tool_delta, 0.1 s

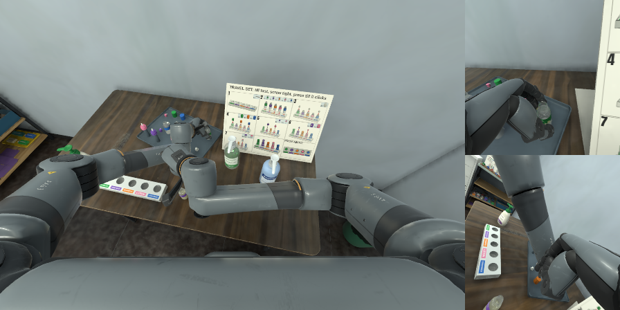R -189 522 295, -20 95 23, -61 -31 73, 0, tips 24 44 81, 23 47 124, 6 44 75, -13 40 67. L -122 677 572, 47 87 17, 34 0 -94, 42, tips 17 -18 123, 26 -76 125, 6 -76 124, -13 -40 67. Base. Head 0 57. Camera 726, 0 84 55, 100 0 0

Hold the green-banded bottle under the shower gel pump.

R500500500t500500500i500500500m500500500r500500500 L499500503500500500501t500500500i500500500m500500500r500500500 B500500500
